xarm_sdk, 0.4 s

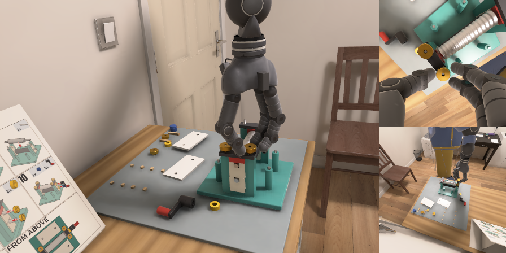R 700 46 148, 0 0 -100, -88 -47 0, 25, tips 0 -24 177, 15 23 178, -15 22 178. Camera 778 612 429, 7 -92 -38, -100 -4 -8
arm.set_servo_cartesian([699.6, 45.7, 147.7, -179.9, 0.2, -62.0])
arm.set_gripper_position(137)
arm.move_thumb(0.0, -24.3, 176.6)
arm.move_index(15.2, 23.1, 177.8)
arm.move_middle(-15.2, 22.4, 177.8)

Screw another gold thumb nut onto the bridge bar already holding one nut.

arm.set_servo_cartesian([698.6, 45.8, 148.8, -179.7, -0.1, -16.3])
arm.set_gripper_position(134)
arm.move_thumb(0.0, -23.4, 176.5)
arm.move_index(15.2, 23.3, 177.7)
arm.move_middle(-15.2, 22.5, 177.8)
